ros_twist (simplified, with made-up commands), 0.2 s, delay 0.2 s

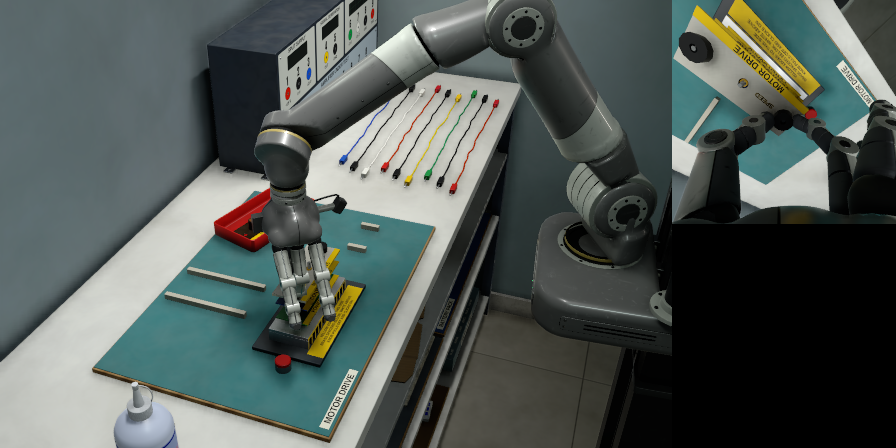R 580 186 151, 0 0 -100, -57 82 0, 21, tips 0 -24 175, 30 114 166, 0 20 177, -30 116 164. Base. Camera 207 1214 992, 23 -80 -55, -96 -27 -1

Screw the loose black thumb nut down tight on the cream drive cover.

twist: {linear: {x: 0.002, y: 0.000, z: 0.000}, angular: {x: 0.00, y: 0.00, z: -2.05}}
gripper: {position: 0.006}
thumb: {thumb_x: 0.000, thumb_y: 0.000, thumb_z: 0.000}
index: {index_x: 0.000, index_y: -0.021, index_z: 0.012}
middle: {middle_x: 0.000, middle_y: 0.000, middle_z: 0.000}
ring: {ring_x: 0.000, ring_y: -0.024, ring_z: 0.015}
cmd_vel: {linear: {x: 0.000, y: 0.000}, angular: {z: 0.00}}
